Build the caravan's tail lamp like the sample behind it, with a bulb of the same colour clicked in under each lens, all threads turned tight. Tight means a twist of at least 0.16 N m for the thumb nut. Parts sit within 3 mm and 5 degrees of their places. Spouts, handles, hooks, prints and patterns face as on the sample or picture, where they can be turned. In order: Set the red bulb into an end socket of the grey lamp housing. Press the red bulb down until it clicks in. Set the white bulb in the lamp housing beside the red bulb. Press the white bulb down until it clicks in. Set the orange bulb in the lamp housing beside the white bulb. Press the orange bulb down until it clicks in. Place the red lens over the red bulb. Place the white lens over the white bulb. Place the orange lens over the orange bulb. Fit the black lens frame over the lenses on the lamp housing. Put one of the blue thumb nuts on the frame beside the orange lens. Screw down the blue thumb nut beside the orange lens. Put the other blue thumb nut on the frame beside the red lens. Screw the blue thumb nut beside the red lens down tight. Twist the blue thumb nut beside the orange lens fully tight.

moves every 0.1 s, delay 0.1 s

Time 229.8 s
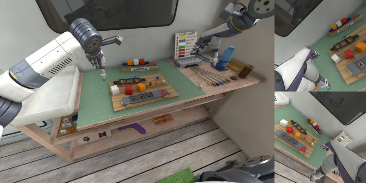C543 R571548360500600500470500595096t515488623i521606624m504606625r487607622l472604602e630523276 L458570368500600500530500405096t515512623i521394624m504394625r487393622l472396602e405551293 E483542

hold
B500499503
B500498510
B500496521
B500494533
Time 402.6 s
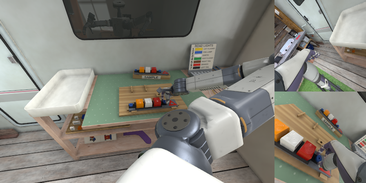C539 R548622381500600501487499599006t506532624i523562625m507545570r490541562l479541556e601525310 L378571304500600500585500448096t515512623i521394624m504394625r487393622l472396602e387553214 E441539

Rt510510497
Rt508511497
Rt503499500i499501500
Rt501496500i499504500
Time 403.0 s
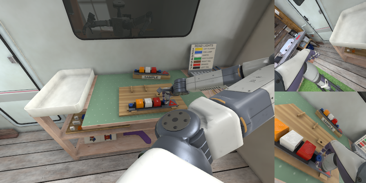C539 R548622381500600501487499599009t515530624i515564625m507545570r490541562l479541556e601525310 L378571304500600500585500448096t515512623i521394624m504394625r487393622l472396602e387553214 E441539

Ri499504500
Rt496498500i504503500
Rt489501500i511499500
Rt484505500i514495500
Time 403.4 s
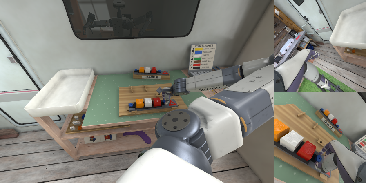C539 R548622381500600501487499599015t515526624i516568625m507545570r490541562l479541556e601525310 L378571304500600500585500448096t515512623i521394624m504394625r487393622l472396602e387553214 E441539

Rt487507500i512493500
Rt495509499i504492499
Rt504510499i498491498
Rt508511499i494489498
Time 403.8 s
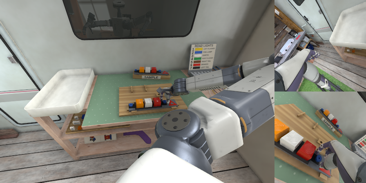C539 R548622381500600501487499599008t499531624i531563625m507545570r490541562l479541556e601525310 L378571304500600500585500448096t515512623i521394624m504394625r487393622l472396602e387553214 E441539

Rt509506500i495493499
hold
Rt509505499i495494497
Rt510505498i495494497
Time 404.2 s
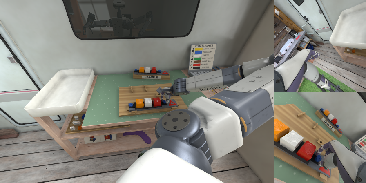C539 R548622381500600501487499599001t502535624i527559626m507545570r490541562l479541556e601525310 L378571304500600500585500448096t515512623i521394624m504394625r487393622l472396602e387553214 E441539

Rt511506498i494494497
Rt511507498i494494497
Rt511508497i494493497
Rt511509497i495492497
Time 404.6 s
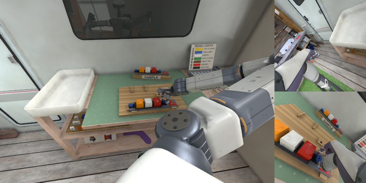C539 R548622381500600501487499599007t507531624i522563626m507545570r490541562l479541556e601525310 L378571304500600500585500448096t515512623i521394624m504394625r487393622l472396602e387553214 E441539

Rt509510497
R500500500t505500500i498500500
Rt503498500i499503500
Rt502496500i499504500
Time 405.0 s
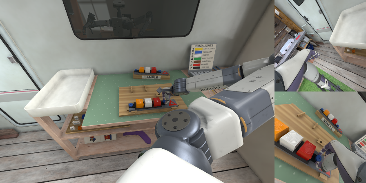C539 R548622381500600501487499599011t515529624i516565625m507545570r490541562l479541556e601525310 L378571304500600500585500448096t515512623i521394624m504394625r487393622l472396602e387553214 E441539

Rt498497500i501503500
Rt491500500i507501500
Rt485504500i513496500
Rt486508500i514493500
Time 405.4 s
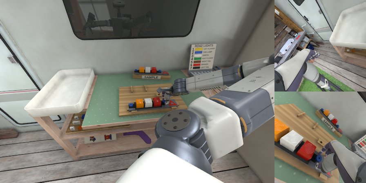C539 R548622381500600501487499599016t513526624i518569625m507545570r490541562l479541556e601525310 L378571304500600500585500448096t515512623i521394624m504394625r487393622l472396602e387553214 E441539

Rt492508499i508492499
Rt501509499i500492499
Rt507510499i495490498
Rt508510499i494490498
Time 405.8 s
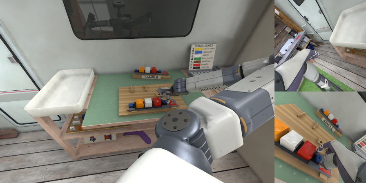C539 R548622381500600501487499599002t500535624i530560625m507545570r490541562l479541556e601525310 L378571304500600500585500448096t515512623i521394624m504394625r487393622l472396602e387553214 E441539

Rt508506500i495494498
Rt509505499
Rt510505499i495494497
Rt510506498i495494497
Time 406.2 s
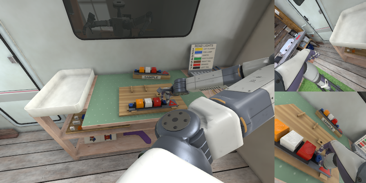C539 R548622381500600501487499599002t503535624i527560626m507545570r490541562l479541556e601525310 L378571304500600500585500448096t515512623i521394624m504394625r487393622l472396602e387553214 E441539

Rt510506498i494494497
Rt511508497i494493497
Rt510509497i494492497
Rt509510497
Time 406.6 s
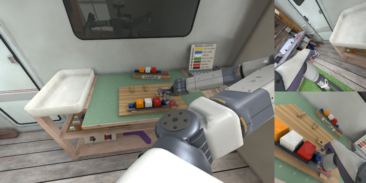C539 R548622381500600501487499599007t508532624i521563625m507545570r490541562l479541556e601525310 L378571304500600500585500448096t515512623i521394624m504394625r487393622l472396602e387553214 E441539

hold
Rt503499499i499502500
Rt502496499i499505500
Rt500496500
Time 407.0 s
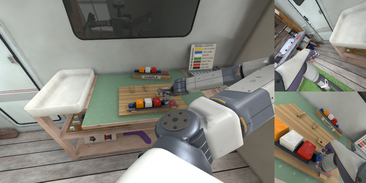C539 R548622381500600501487499599010t515529624i515565625m507545570r490541562l479541556e601525310 L378571304500600500585500448096t515512623i521394624m504394625r487393622l472396602e387553214 E441539

Rt494498500i505502500
Rt487502500i511498500
Rt485506500i515494500
Rt489508500i510492500
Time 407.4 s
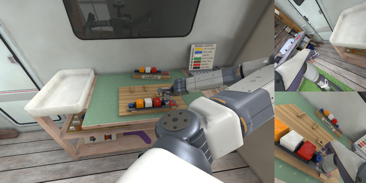C539 R548622381500600501487499599015t509526624i521568625m507545570r490541562l479541556e601525310 L378571304500600500585500448096t515512623i521394624m504394625r487393622l472396602e387553214 E441539

Rt497508500i503492499
Rt505510499i497491498
Rt508510499i494490498
Rt509506500i495493499
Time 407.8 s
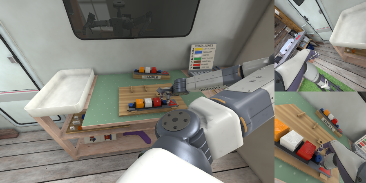C539 R548622381500600501487499599002t500535624i530559625m507545570r490541562l479541556e601525310 L378571304500600500585500448096t515512623i521394624m504394625r487393622l472396602e387553214 E441539

Ri495493498
Rt509506499i495494497
Rt510506498i495494497
Rt511506498i494494497
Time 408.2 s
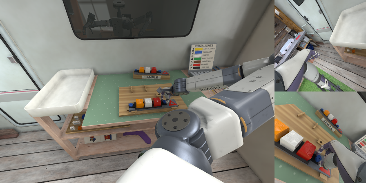C539 R548622381500600501487499599002t503535625i527560626m507545570r490541562l479541556e601525310 L378571304500600500585500448096t515512623i521394624m504394625r487393622l472396602e387553214 E441539

Rt512507497i494493497
Rt511508497i494492497
Rt510510497i496491497
Ri498490497
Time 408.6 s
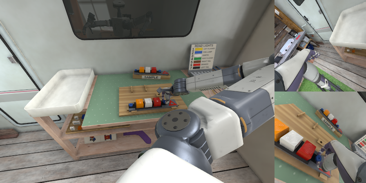C539 R548622381500600501487499599009t511530624i519564626m507545570r490541562l479541556e601525310 L378571304500600500585500448096t515512623i521394624m504394625r487393622l472396602e387553214 E441539

Rt503500500i498501500
Rt502497500i499504500
Rt501496500i499504500
Rt497497500i502503500
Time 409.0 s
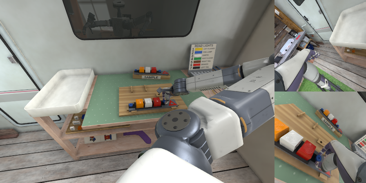C539 R548622381500600501487499599012t515528624i515566626m507545570r490541562l479541556e601525310 L378571304500600500585500448096t515512623i521394624m504394625r487393622l472396602e387553214 E441539

Rt490500500i509500500
Rt485505500i514495500
Rt486507500i513493500
Rt494508499i506492499
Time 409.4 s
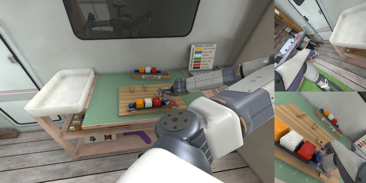C539 R548622381500600501487499599013t506527625i524567626m507545570r490541562l479541556e601525310 L378571304500600500585500448096t515512623i521394624m504394625r487393622l472396602e387553214 E441539

Rt502509499i498491498
Rt508511499i495490498
Rt509507500i495493499
hold
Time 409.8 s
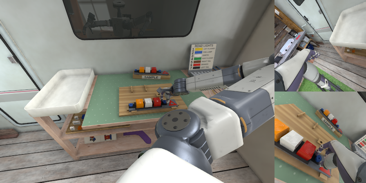C539 R548622381500600501487499599001t501536624i529558625m507545570r490541562l479541556e601525310 L378571304500600500585500448096t515512623i521394624m504394625r487393622l472396602e387553214 E441539

Rt508505499i495494498
R500501500t510505498i495494497
Rt511506498i494494497
Rt511507498i494494497
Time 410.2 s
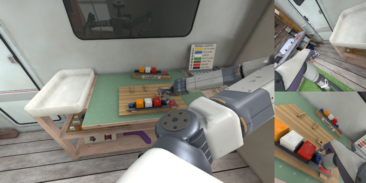C539 R548622381500600501487499599003t504534624i526560626m507545570r490541562l479541556e601525310 L378571304500600500585500448096t515512623i521394624m504394625r487393622l472396602e387553214 E441539

Rt511508498i494493497
Rt511509497i495492497
Ri496491497
Rt505500500i497500500
